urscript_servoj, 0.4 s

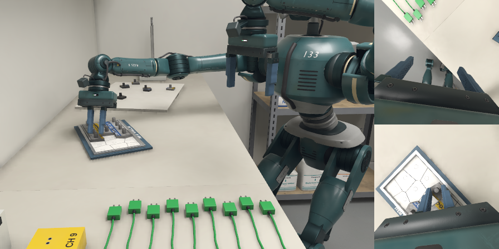R joints 84 28 -64 33 -96 80 -45, 690 -302 42, 28 29 -91, 73 -68 1, 24. L joints 126 27 -105 81 -59 98 -128, 481 129 226, 0 0 -100, 0 -100 0, 110. Torso joints 245. Base. Camera 1087 655 391, -59 -74 -31, -78 62 0
servoj([1.4648, 0.4827, -1.1106, 0.5745, -1.6816, 1.4017, -0.7813]) # right
rq_move(199) # right
servoj([2.1979, 0.4670, -1.8273, 1.4078, -1.0317, 1.7053, -2.2367]) # left
rq_move(0) # left
set_torso([0.245])
set_base([0.000, 0.000, 0.0000])

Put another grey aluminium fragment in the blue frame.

servoj([1.4831, 0.5712, -1.1083, 0.7197, -1.6753, 1.4627, -0.7135]) # right
set_base([0.000, 0.000, 0.0002])
